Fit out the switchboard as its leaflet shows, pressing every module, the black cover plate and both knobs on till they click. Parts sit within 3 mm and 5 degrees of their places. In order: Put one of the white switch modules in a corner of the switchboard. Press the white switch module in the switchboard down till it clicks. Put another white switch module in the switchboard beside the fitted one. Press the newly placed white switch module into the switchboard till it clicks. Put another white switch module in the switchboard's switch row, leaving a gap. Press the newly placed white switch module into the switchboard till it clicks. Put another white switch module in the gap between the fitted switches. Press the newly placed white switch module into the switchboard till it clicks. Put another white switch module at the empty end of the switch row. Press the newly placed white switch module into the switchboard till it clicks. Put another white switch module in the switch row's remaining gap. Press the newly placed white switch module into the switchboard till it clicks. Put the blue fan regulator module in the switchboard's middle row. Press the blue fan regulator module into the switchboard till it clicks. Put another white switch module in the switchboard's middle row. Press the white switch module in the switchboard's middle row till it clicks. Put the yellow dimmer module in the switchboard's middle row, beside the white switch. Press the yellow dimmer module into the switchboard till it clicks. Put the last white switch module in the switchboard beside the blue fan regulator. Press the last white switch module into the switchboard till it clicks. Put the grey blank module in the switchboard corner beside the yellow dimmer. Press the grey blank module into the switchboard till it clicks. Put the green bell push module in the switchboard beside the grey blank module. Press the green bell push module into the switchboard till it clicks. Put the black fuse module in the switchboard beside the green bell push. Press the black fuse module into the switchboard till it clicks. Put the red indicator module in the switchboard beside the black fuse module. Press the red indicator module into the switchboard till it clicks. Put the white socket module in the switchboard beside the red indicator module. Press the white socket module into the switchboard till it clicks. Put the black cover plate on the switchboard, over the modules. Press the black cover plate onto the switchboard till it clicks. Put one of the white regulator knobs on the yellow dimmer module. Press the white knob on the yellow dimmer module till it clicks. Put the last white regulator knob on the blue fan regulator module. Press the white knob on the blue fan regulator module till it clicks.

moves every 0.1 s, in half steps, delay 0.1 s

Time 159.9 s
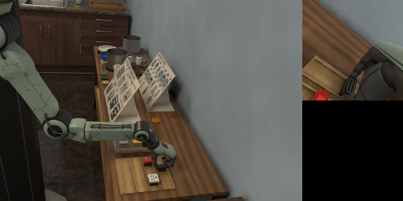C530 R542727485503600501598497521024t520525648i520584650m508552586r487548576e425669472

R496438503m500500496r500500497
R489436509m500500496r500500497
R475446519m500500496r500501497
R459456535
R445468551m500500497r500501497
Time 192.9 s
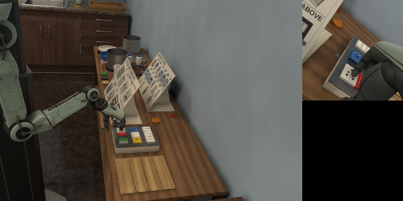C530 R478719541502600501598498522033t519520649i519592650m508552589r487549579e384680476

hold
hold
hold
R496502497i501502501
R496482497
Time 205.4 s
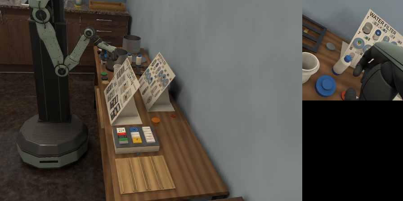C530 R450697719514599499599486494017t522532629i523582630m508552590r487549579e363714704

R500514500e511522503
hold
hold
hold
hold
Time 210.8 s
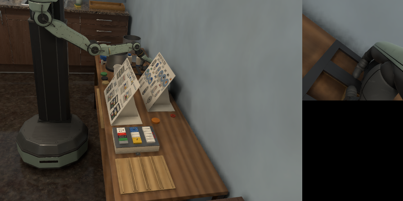C530 R522733778500600500598500522009t523536628i524575630m508552584r487549575e415677732

R504470494m500500496r500501497
R509456484
R513442475m500500496r500501497
R514426468
R512414466m500501497r500501497
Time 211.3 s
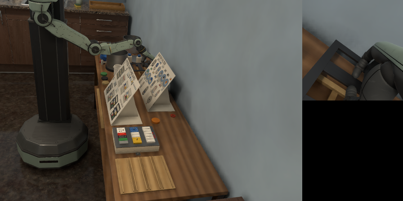C530 R525722774500600500597500522009t523536628i524575630m508552578r487550570e416676731

R509408470
R506408473
R500406475m500501500r500501499
R495408472
R489408468
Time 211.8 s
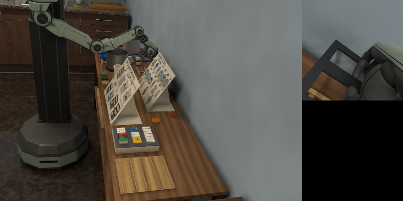C530 R526696766501600500597499522010t523536628i524575630m508554576r487551568e421671728

R483412463
R478414461
R477416457
R474418454499502503500
R470420453
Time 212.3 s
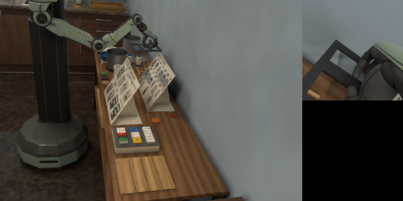C530 R521672755501600500597499522010t523536628i524575630m508554576r487552567e425667724

R470418453
R472422455
R477438463
R485456473
R491476486
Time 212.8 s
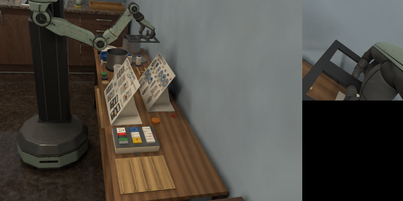C530 R513653744501600500598499522010t523536628i524575630m508554576r487552567e429661720

hold
hold
hold
B502500500
B509500500
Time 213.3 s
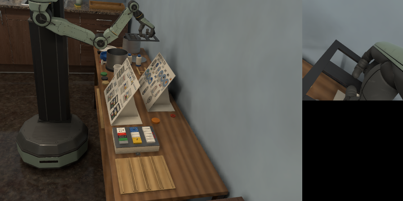C530 R513651743500600500598500522010t523536628i524575630m508554576r487552567e430659719

B519500500
B529500500
B537500500
B545500500
B551500500
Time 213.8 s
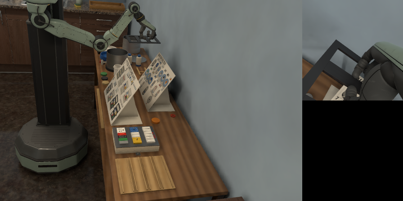C530 R515651728500600499598500522010t523536628i524575630m508554576r487552567e431659707

B555500500
B557500500
B558500500
B557500500
B555500500
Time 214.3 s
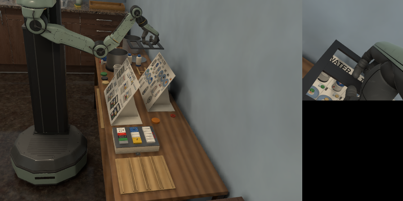C530 R520651697500600500598500522010t523536628i524575630m508554576r487552567e436659677

B550500500
B543500500
B535500500
R499500504500500500500 B527500500
B517500500
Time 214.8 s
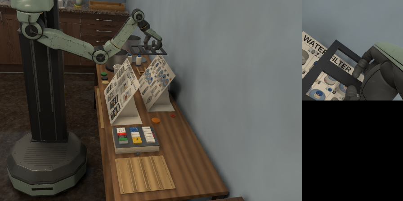C530 R523651673500600500598500522010t523536628i524575630m508554576r487552567e440659651

B507500500
hold
R497498505
hold
hold
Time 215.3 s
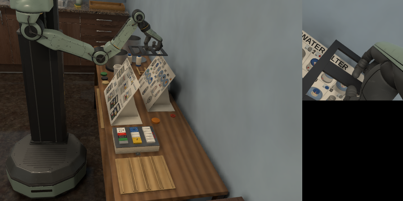C530 R523651671500600500598500522010t523536628i524575630m508554576r487552567e440659647

hold
hold
hold
hold
hold
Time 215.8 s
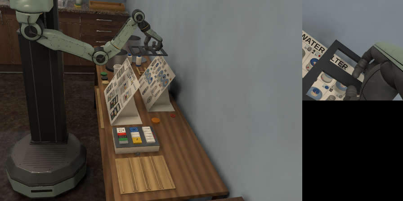C530 R524651670500600500598500522010t523536628i524575630m508554576r487552567e440659647

R502500470
R506500437
R508500411
R508500398
R508502398
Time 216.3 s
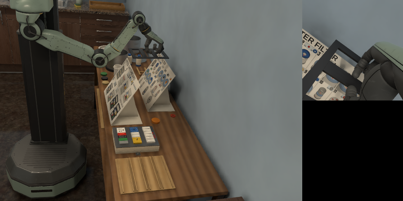C530 R525651656500600500598500522010t523536628i524575630m508554576r487552567e441660640

R508502398
R510500398
R510500398
R509500396
R507502396
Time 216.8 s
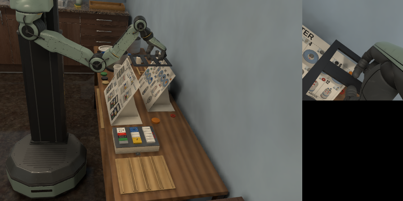C530 R528652627500600500598500522010t523536628i524575630m508554576r487552567e443660621

R504502398
R502504398
R499506397
R495508398
R491508398
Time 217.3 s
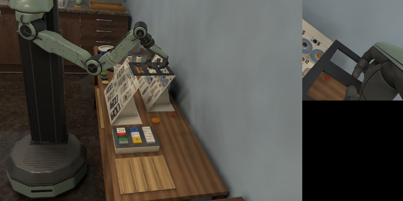C530 R528653598500600500598500522010t523536628i524575630m508554576r487552567e441657604

R489508398
R485510399499500503500
R483512398
R483512400
R481512401
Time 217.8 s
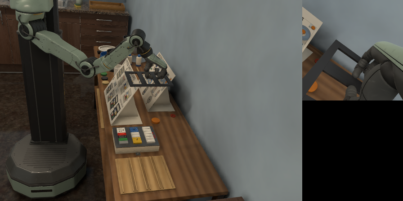C530 R524657570499600500598501522010t523536628i524575630m508554576r487552567e437654587

R482520403
R481534407
R481552418
R483568430
R485584450
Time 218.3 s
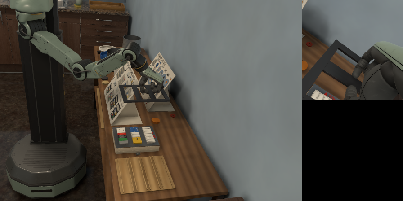C530 R519667545499600500598501522010t523536628i524575630m508554576r487552567e431653574

R487592468
R488600483
R490600491
R490602495
R491602497
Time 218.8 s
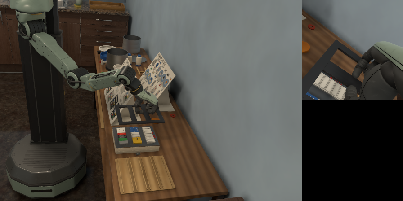C530 R516693538499600500598501522010t523536628i524575630m508554576r487552567e424665572

R491602499500500500500
R494596500
R496576501
R496550501t502511496
R498524501
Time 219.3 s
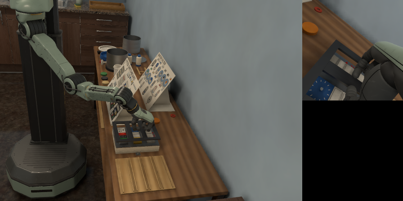C530 R515718538499600501598501522010t523536628i524575630m508554576r487552567e418675575

hold
hold
hold
R499494503500498494500
R497494505502494489500
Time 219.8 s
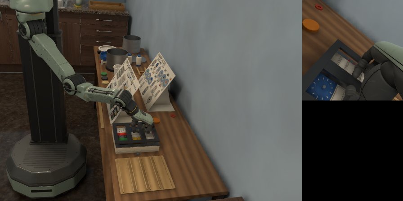C530 R515720538500600500598500522010t524536629i524575630m508554576r487552567e418677576

R497504505501496491500
R499512503
R504510501
R506504500
R504502501
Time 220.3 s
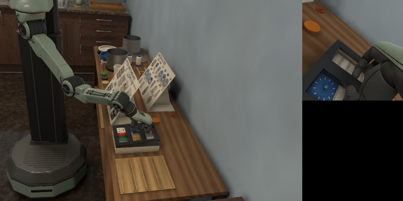C530 R515722539505600501597495524010t524536629i524575630m508554576r487552567e416680576

R502504499
hold
R501500502
hold
hold
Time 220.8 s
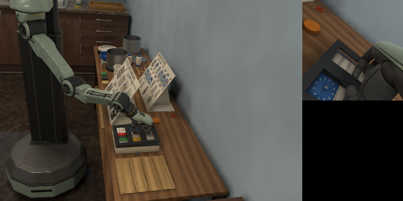C530 R515722539505600501597495524010t524536629i524575630m508554576r487552567e416679576

R500502500501500502500t500508497i501492497
R502504499499500504500t500503499i500497499
R502504499t500499500i500501500
R501502502501500502500
Rt500499500
